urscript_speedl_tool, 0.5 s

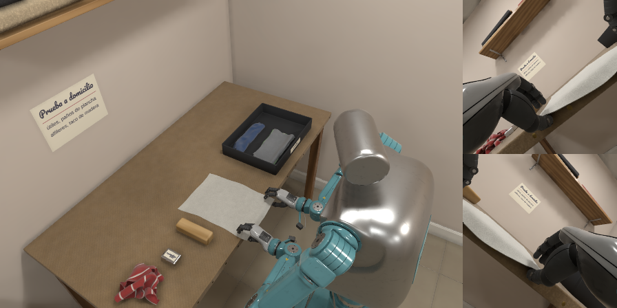R 103 1199 992, -64 64 42, -54 -77 35, 24, tips 16 26 124, 21 65 126, 4 66 125. L -12 1198 816, -64 64 42, 54 76 -35, 26, tips 15 -26 124, 21 -66 125, 4 -68 125. Base. Camera 2006, -4 68 74, 100 6 0

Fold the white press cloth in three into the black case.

speedl(in_tool([-0.001, -0.003, -0.010, 0.00, 0.00, 0.00]), a=5) # right
rq_move(222) # right
set_thumb([0.000, 0.011, -0.003]) # right
set_index([0.000, -0.013, -0.003]) # right
set_middle([0.000, -0.009, -0.001]) # right
speedl(in_tool([0.000, 0.005, -0.010, 0.00, 0.00, 0.00]), a=5) # left
rq_move(226) # left
set_thumb([0.000, -0.012, 0.000]) # left
set_index([0.000, 0.011, 0.000]) # left
set_middle([0.000, 0.015, 0.000]) # left
set_base([0.000, 0.000, 0.000])
